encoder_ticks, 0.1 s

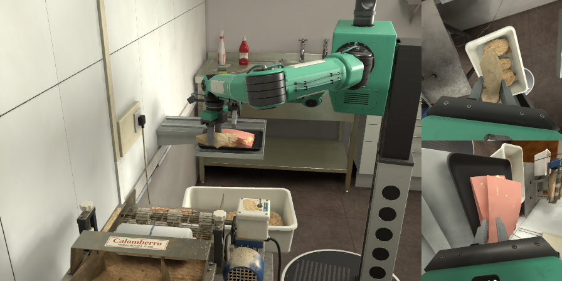R joints 27 29 -21 80 83 -91 9, 592 -211 942, -11 73 -67, -10 66 74, 20. L joints 94 61 -106 114 -94 77 38, 521 312 1077, 1 0 -100, -27 -96 0, 36. Torso joints 796. Base. Camera 79 1673 1680, 29 -87 -39, -95 -31 -1
2360,2379,1804,2957,2990,1010,2148,20,3122,2737,839,3343,982,2929,2478,36,796,0,0,2048

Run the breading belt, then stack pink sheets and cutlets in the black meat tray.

2362,2377,1803,2955,2989,1010,2148,20,3122,2736,839,3344,982,2931,2480,36,796,0,0,2048
